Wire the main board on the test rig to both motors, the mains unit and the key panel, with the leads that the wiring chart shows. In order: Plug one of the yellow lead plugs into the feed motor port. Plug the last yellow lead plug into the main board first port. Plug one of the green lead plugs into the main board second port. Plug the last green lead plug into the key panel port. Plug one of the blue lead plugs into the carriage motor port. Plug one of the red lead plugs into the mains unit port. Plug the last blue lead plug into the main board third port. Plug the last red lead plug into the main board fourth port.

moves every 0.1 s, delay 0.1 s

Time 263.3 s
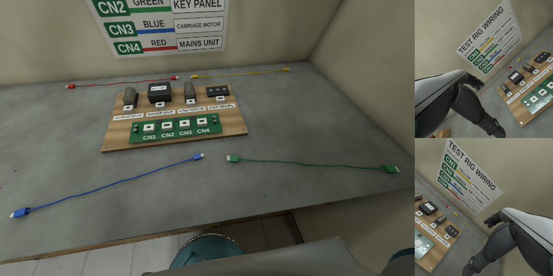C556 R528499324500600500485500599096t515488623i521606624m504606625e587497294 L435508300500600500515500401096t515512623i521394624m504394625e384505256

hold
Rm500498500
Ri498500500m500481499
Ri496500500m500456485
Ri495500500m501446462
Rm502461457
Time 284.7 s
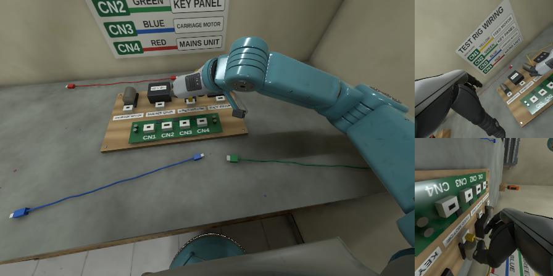C556 R486565337489567573401500485009t518530607i518564608m507543574e583553304 L435508300500600500515500401072t515512623i515394624m506456574e384505256

R516464510487500498500
R521463523483501497500
R524462526482500497500
R525461522482500497500
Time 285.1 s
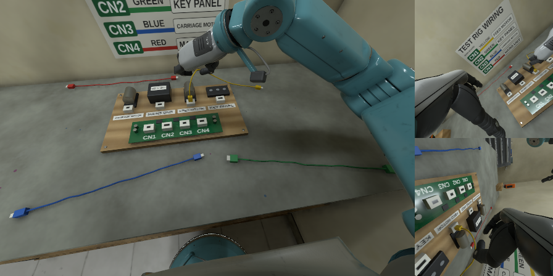C556 R493552342491579560401500485008t518530607i518564608m507543574e584544306 L435508300500600500515500401072t515512623i515394624m506456574e384505256

R527461519482501498500
R526464515483504498500
R523469511485508498500
R520473508487512499500
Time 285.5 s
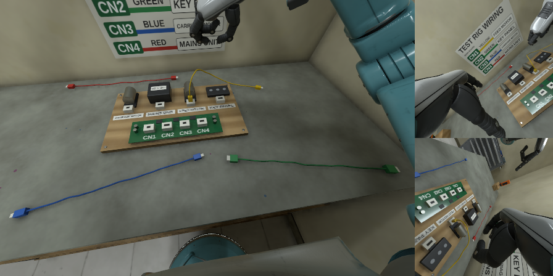C556 R505536349496593536400500490008t518530607i518564608m507543574e581530307 L435508300500600500515500401072t515512623i515394624m506456574e384505256

R520474507488514499500
R522474506489515500500e500477497
R524472505493516500500e506477494
R527470503496517500500
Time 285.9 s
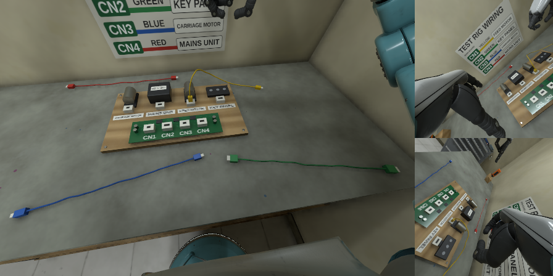C556 R515525351502598522401500512008t518530607i518564608m507543574e581521306 L435508300500600500515500401072t515512623i515394624m506456574e384505256

R529468501499518500500
R530468497500519500500
R530470492500518500500
R529473489500517500500
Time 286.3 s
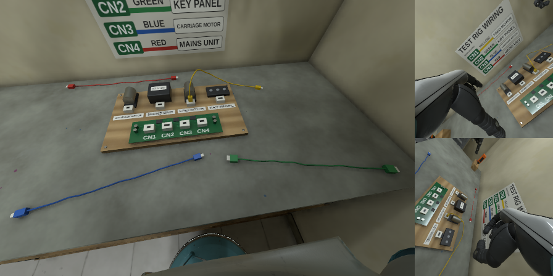C556 R527512349507598519407500537008t518530607i518564608m507543574e587513302 L435509300500600500515500401072t515512623i515394624m506456574e384505256

R526476488500516500500
R519483491500512499500
R509492495
hold
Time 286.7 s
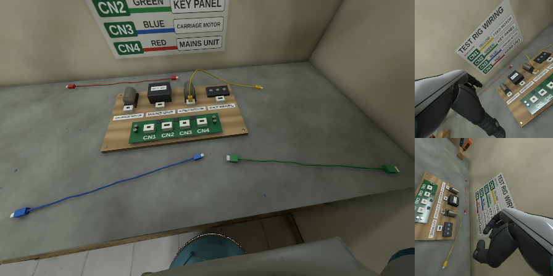C556 R536504346511598518415500552008t518530607i518564608m507543574e590509299 L435509300500600500515500401072t515512623i515394624m506456574e384505256

R499500500500500500500
hold
R500500500 B500500499
B500500490
B500500473
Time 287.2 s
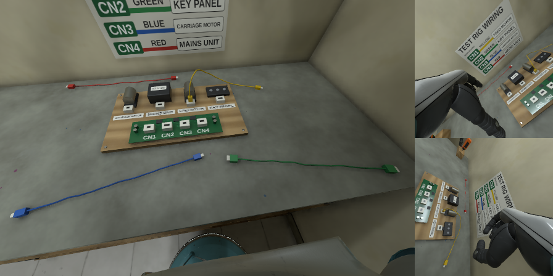C556 R536504346511598518415500552008t518530607i518564608m507543574e591509298 L435509300500600500515500401072t515512623i515394624m506456574e385505257

B500500455
B500500444
B500500440
B500500444
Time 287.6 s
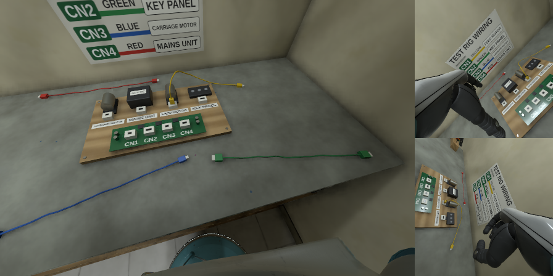C556 R536504346511598518415500552008t518530607i518564608m507543574e593509297 L435509300500600500515500401072t515512623i515394624m506456574e386505259

B500500456
R499500500 B500500472
hold
hold
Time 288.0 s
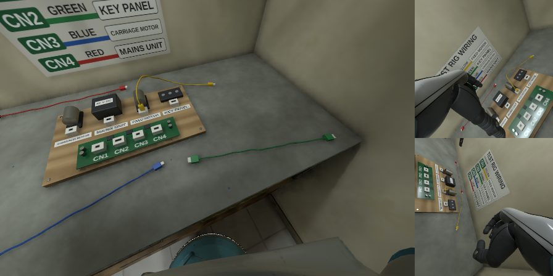C556 R536504346511598518415500552008t518530607i518564608m507543574e590509299 L435508300500600500515500401072t515512623i515394624m506456574e384505256

hold
hold
hold
L508508512501500494500t500496501i500503501e498505501
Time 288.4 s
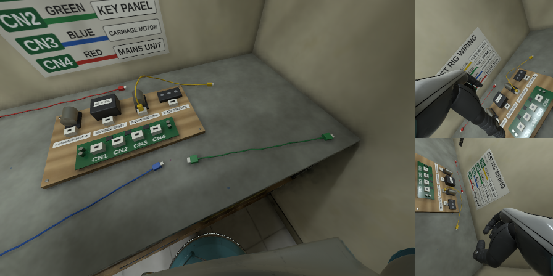C556 R535504346511598518415500552008t518530607i518564608m507543574e590509299 L435509300500600500515500401072t515512623i515394624m506456574e384505256

L515517526502500488500t500491502i500509502e497513505
L520523535502500484500t500489501i500511501e498519510
L523525538503500481500t500488500i500512499e498523512
L524526539504500480500t500490495i500511492
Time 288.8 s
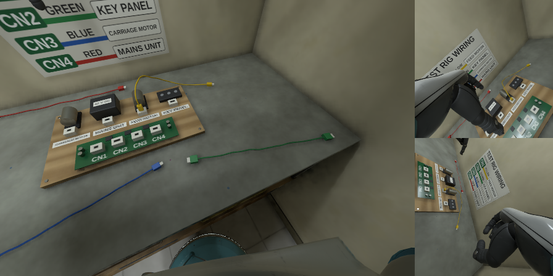C556 R536504346511598518415500552008t518530607i518564608m507543574e590509299 L442515311517598502515499401056t515502625i516406626m506456574e384511259

L524527539503500480500t500490490i500512485
L524526539503500481500t500488483i500511484
L524526539504501481500t501490486i501510490
L524526539504503481500t501489492i502510497
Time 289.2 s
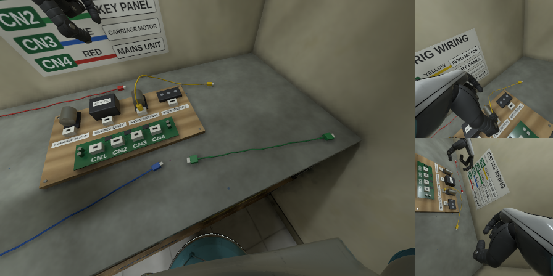C556 R536504345511598518415500552008t518530607i518564608m507543574e590508299 L453526327543590506514499401032t516486611i516422609m506456574e384523265

L524527540503504481500t501490497i501505499
L525527540502504485500t500495499i500505500
L526527540502504490500t500499500i500503500e519520519
L527526541501504495500
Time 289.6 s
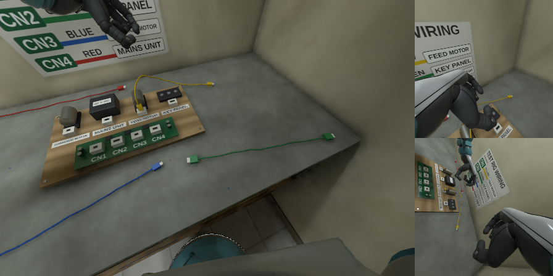C556 R536504345511598518415500552008t518530607i518564608m507543574e590508298 L464536343563577505508499400018t517477606i517431607m506456574e390534272

L527525541501504498500t500499500
L527526541501504500500t500500499i500501500
L527527541501504500500t500496499i501505499m500500498
L527527537501504500500t500499500i500501500m500501500
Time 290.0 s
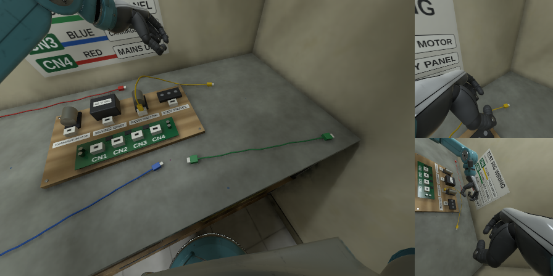C556 R535504346511598518415500552008t518530607i518564608m507543574e590509299 L475547361565576501502500400017t517476606i517432608m506456574e404538283

L526529530500503500500t500496500i500503499m500500499
L521530518t500500501i499497500m500500501
L516529507501500500500
L509518502t500501500
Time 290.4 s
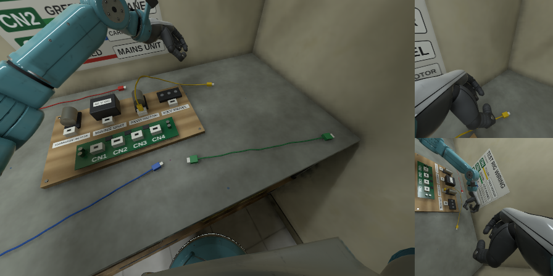C556 R535504346511598518415500552008t518530607i518564608m507543574e590509299 L485559371565576498498499400014t517474607i517433607m506457574e415543287

L504506500
L501500500
hold
hold
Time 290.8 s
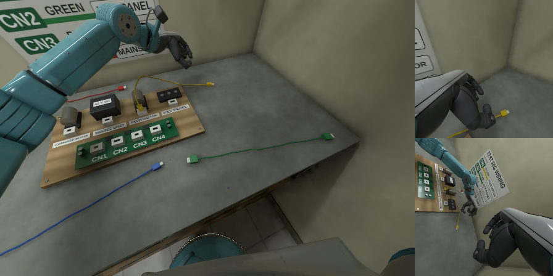C556 R535504346511598518415500552008t518530607i518564608m507543574e590509299 L487562371566575499498500400015t517474606i517432607m506457574e416544287

L509511500
L518521500e509507502
L524528499e512509502
L524527499
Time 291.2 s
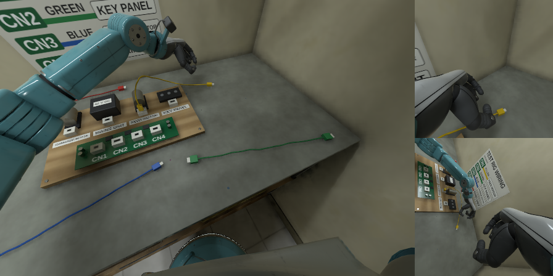C556 R535504346511598518415500552008t518530607i518564608m507543574e590509299 L493570371566576499498500400015t517474606i517432607m506457574e419547288

L523527499
L522527499
L515524499
L508519500
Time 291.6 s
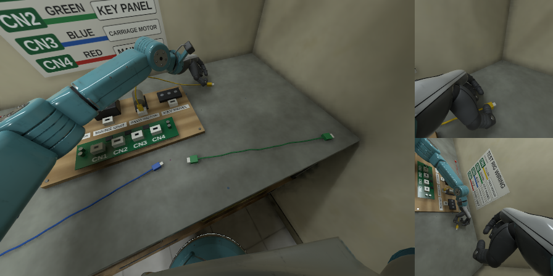C556 R535504346511598518415500552008t518530607i518564608m507543574e590509299 L501581370566575499498500400015t517474606i517432607m506457574e425552288

L503515500
L501513500
L500508500
hold
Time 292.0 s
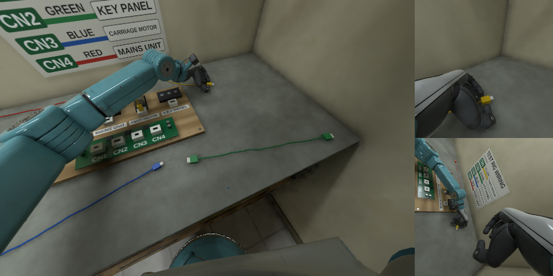C556 R535504346511598518415500552008t518530607i518564608m507543574e591509299 L502586371566575499498500400015t517474606i517432607m506457574e426555288

hold
Lt500498500i500502500
Lt500495500i500504500
hold
Li500504500
Li501504500
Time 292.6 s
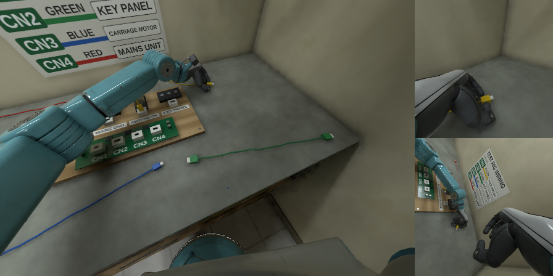C556 R535504346511598518415500552008t518530607i518564608m507543574e590509299 L502586371566575499498500400009t518470606i518435607m506457574e426555288

Lt500499500i501504500
Lt500498501i501504501
Lt500497501i500504501
Lt499497500i500505500
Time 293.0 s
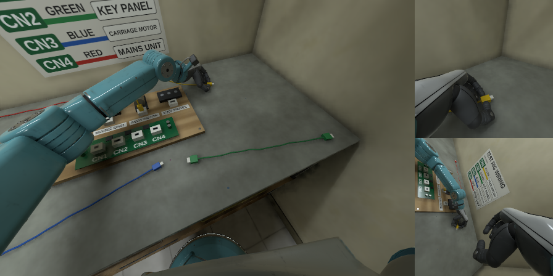C556 R535504346511598518415500552008t518530607i518564608m507543574e591509299 L502586371566575499498500400005t518468607i519440608m506457574e426555288

Lt499496500i500505500
L500500500t500496497i501505497m500500499
L500497500t501489495i502511494m500500497
L499492500t501485491i503515490
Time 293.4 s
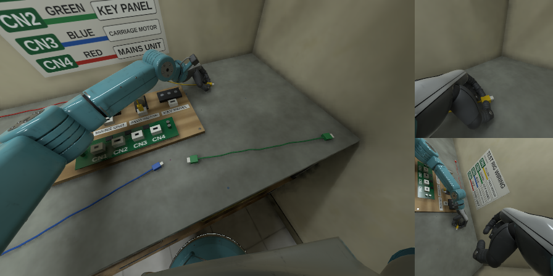C556 R535504346511598518415500552008t518530607i518564608m507543574e590509299 L502585370566576499498500400002t518467606i518442608m506457573e426555288

L496481500t501489494i502511493m500500497
L493475500t500493497i501508496m500500497
L494482500m500500497
L498493500m500500497
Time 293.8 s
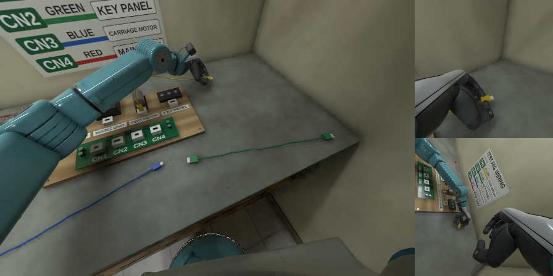C556 R535504346511598518415500552008t518530607i518564608m507543574e591509299 L500577371566575499498500400002t518467606i518442608m506457569e424551289

L500499500m500500497
hold
Lm500500497
hold
L497495497500504500500
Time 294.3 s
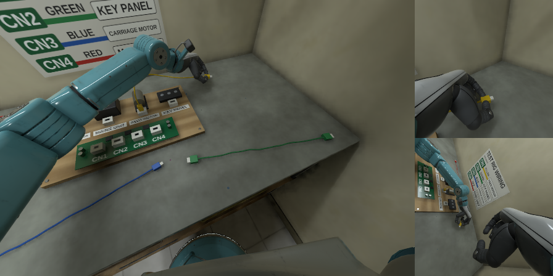C556 R535504346511598518415500552008t518530607i518564608m507543574e590509299 L500577371566575499498500400002t518467607i518442608m506456565e424551289

L491486491500510500500m500499498
L486477486500515500500
L483473483500518500500t501492496m500499499
L482472482500519500500t501491495i502510494
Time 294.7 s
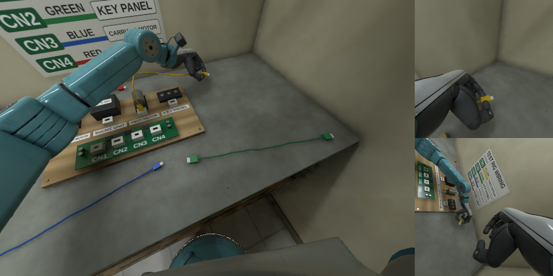C556 R535504346511598518415500552008t518530607i518564608m507543574e591509299 L496571366565576489483500402003t518467607i518442608m506455563e420549288

L481473481500520499500t501489495i502511494
L480476478500521499500t501488494i502512493e491488499
L478480476500520500500t502486493i503514492
L476483475500520500500t502485492i503515491
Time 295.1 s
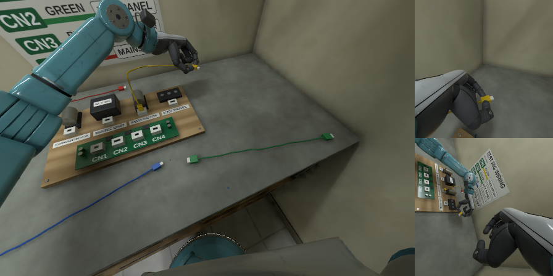C556 R535504346511598518415500552008t518530607i518564608m507543574e591509299 L488560357559575472456501410003t518467606i518442608m506455563e416544287

L475488474499520500500
L476491474501520501500
L478494475503518504500
L480496477506516507500
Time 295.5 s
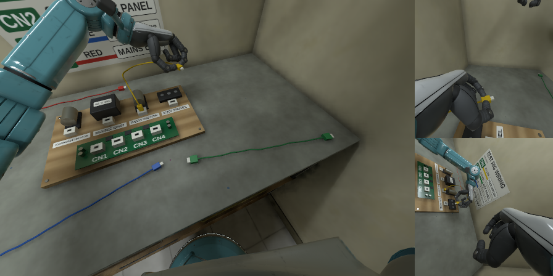C556 R535504346511598518415500552008t518530607i518564608m507543574e591509299 L479555347551576459435502424003t518466607i520442609m506455563e413543286

L484497479509514509500
L486498481511512510500
L486499481512512510500
L486499481513512509500
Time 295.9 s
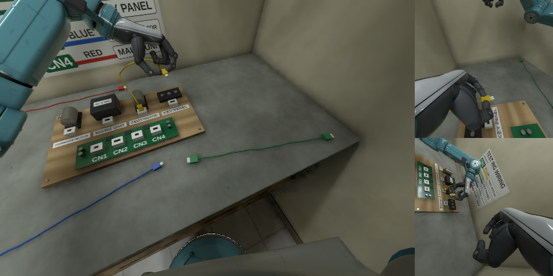C556 R535504346511598518415500552008t518530607i518564608m507543574e590509299 L470554337530587462420502441003t518466607i520442609m506455563e406541283

L486499481513511508500
L486499481514511508500
L485500480514511508500e479497487
L484500479515508508500
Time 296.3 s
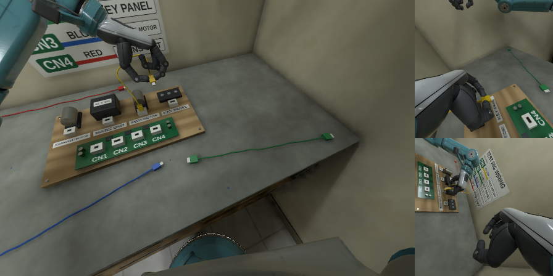C556 R535504346511598518415500552008t518530607i518564608m507543574e590509299 L463554329514596477411502455003t518466607i520442609m506455563e398541278

L483500477516504507500
L483500477517502507500
L484500479515501507500
L489500485511500505500
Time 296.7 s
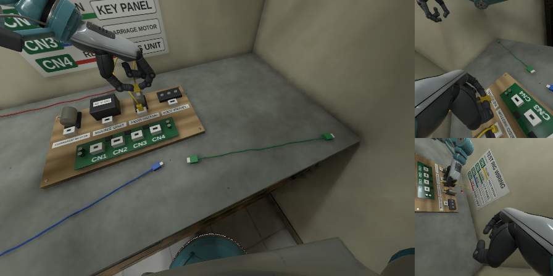C556 R536504345511598518415500552008t518530607i518564608m507543574e590509299 L456554321502600501408502461003t518466607i520442609m506455563e387541269

L495500492
hold
Lt502489494i501511493
Lt502493497i500507496
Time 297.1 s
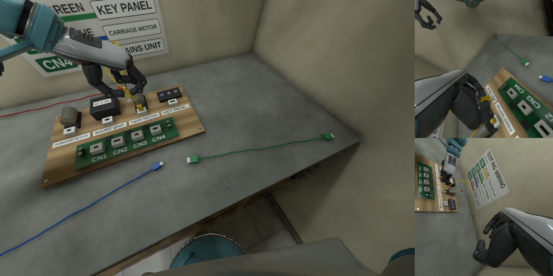C556 R536504345511598518415500552008t518530607i518564608m507543574e590509299 L454554318499600508408502461003t518466606i520442609m506455563e384541266

hold
Lt501493497
hold
L500501501
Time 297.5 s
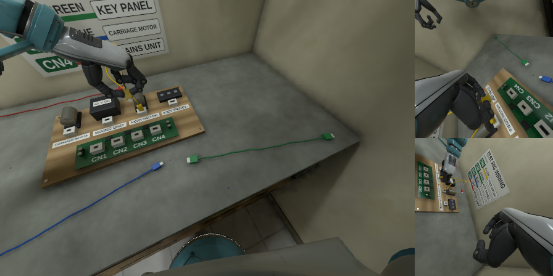C556 R536504345511598518415500552008t518530607i518564608m507543574e590509299 L454554318499600507408502461003t519467607i519442609m506455563e384541266

R500498499
R500494499e495499502 Le500497496
R500490499e493497502 L499501500e500494494
R500487498e493493500 Le500492492
